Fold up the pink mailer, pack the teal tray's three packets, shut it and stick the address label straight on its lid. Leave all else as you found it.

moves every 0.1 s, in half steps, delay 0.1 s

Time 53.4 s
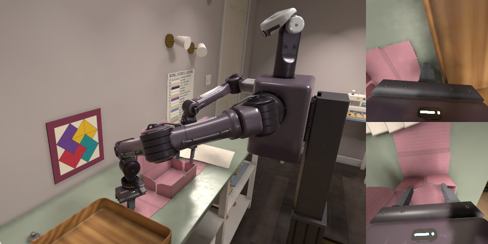C519 R510654543493599490586501449073e582552574 L456671455500600500420500440000e494566397

L514504513
L512500512501496503500
L507498505505492509500
L508496508518490519500e505502485
L508490508528484525500
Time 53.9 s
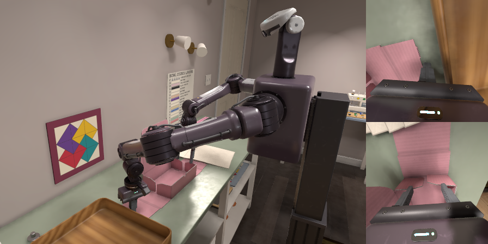C519 R510654543493599490586501449073e582552574 L457672457495600503423498436000e495567396

L513482510533466514500
L516478513534448497500
L509474519533442484500
L503472523533446473500
L506468527530470467500
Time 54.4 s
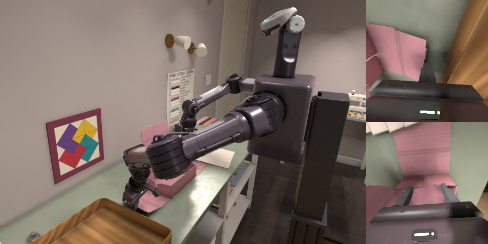C519 R510654543493599490586501449073e581552574 L458666459486596526456517412000e501566379

L514462528524494465500
L521458533521510466500
L525460537520520469500
L528462541518524473500e465502576
L530464541517524477540
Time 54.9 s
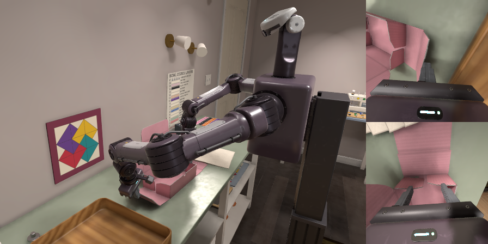C519 R510654543493599490586501448073e582552574 L461656466515589544464546419000e501565379

L524478530513518486540
L518498519507510494540
L516506513505506498540
L517508512505504498540
L517508512503504499540
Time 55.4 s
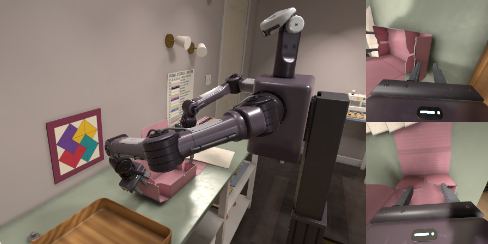C519 R510654543492599489586501448073e582552574 L465652472528583549459556428037e498565385

L519508512501504498535
L526506526501504498500
L534506543500502500500
L537504551
L537502551
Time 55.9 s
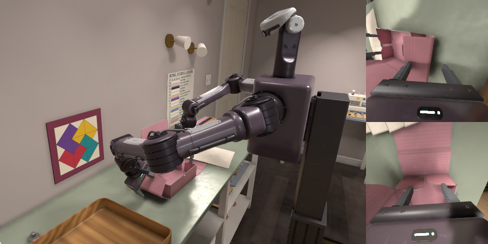C519 R510654543492599489586501448073e582552574 L470653480530582549458557430080e497567387

L535502550
L534504547500500500485
L525510537497500503500
L519514526494500504472e484502567
L514512517492500503500e485498565
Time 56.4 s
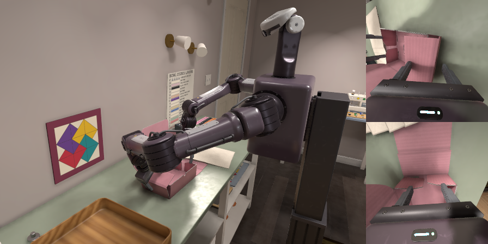C519 R510654543492599489586501448073e581552574 L477654491529582548458557429080e496570393

L511508514492500503500e489504561
L511506514493500506500
L513506515493500506500
L509510508486500507500
L507512505480500511500
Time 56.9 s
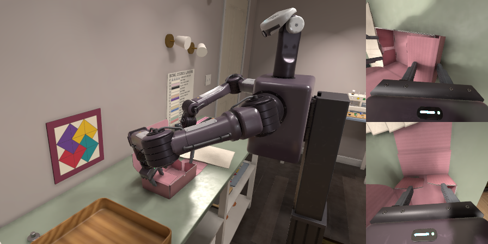C519 R510654543492599489586501448073e581552574 L480655496525587542455549425052e495569398

L506514502477500514500
L504514502474500515500
L504512500474500515500
L506514501477500514500
L506524501477500514500
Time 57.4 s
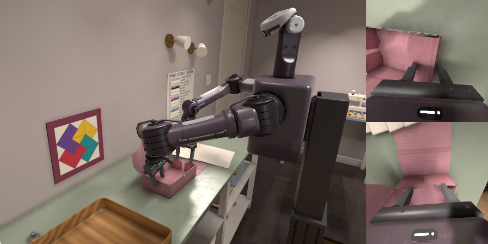C519 R510654543492599489586501449073e581552574 L480658497513597522450525417052e493567409

L505534498475500513500
L505538498475500513500
L503538497477502514490
L501536492485502509500
L499534487495500502475
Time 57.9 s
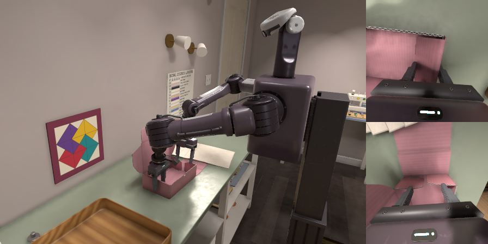C519 R510654543492599489586501449073e581552574 L481665497501600502448503414052e494568425

L496524483
L495510482498500499470
L495502482
L497504488497498501491
L500504491497498501493
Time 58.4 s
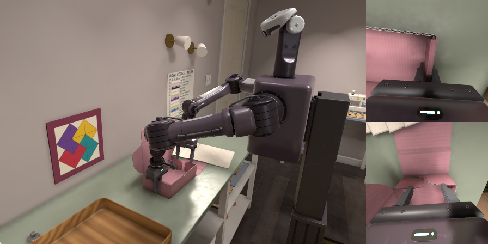C519 R510654543493599489586501449073e581552574 L479669493501600500448501415010e494569424

L501504494497498501495
L502504494498498499495
hold
hold
L503514497498498499506
L505524498
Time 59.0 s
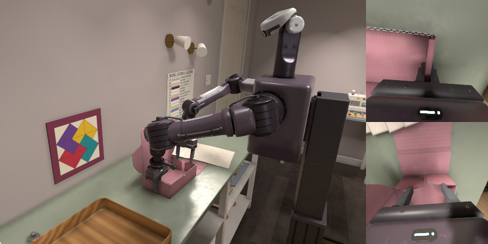C519 R510654543492599489586501449073e581552574 L478669493500600500448500415008e494569424

L505532498
R511520500 L503538497e515518546
R511496500 L503542497e515518546
R512470503501502498496 L506536496498498499506
R522468520501508498500 L511524494
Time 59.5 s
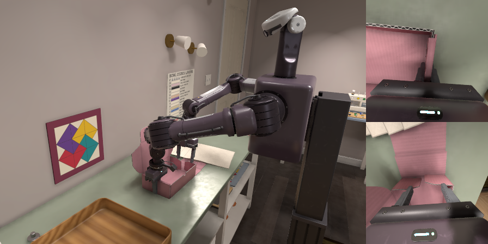C519 R511653543494599489586500448074e581552574 L477671494499600500448500414010e495570425

R540482539501518498500 L516512494499500497500
R542496544502536496500 L516506494
R538502538502552494500 L515502491
R537508531503558493496e493514497 L511500479
R535510530503560493500e487512494 L511500465
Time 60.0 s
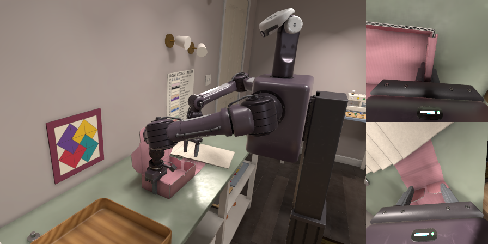C519 R519649554493600493565499424065e592550580 L477671493500600500449500414009e494570424

R532514531503560493496e485518494 L507502455498500499500
R529524528503560493500e478524490 L503502449500498500500
R522534525503560493496 L499502443500496500500
R515538520505558493500 L500502445498494499500
R513548516502550494496 L502502451498494499500
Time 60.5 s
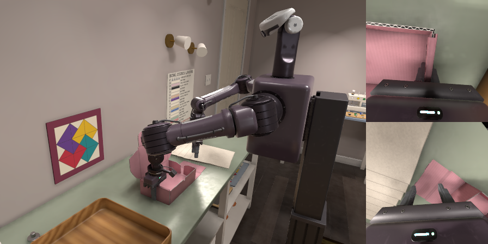C519 R526655562498600498512498401057e597554581 L477671480500600500451500413009e493569413

R511550516502538496500 L502504460498496499500
R509534508501522498496 L502508475
R506514502503508499500 L503512488
R504504500502502501496 L505512493498498499500
R503502497500500500500
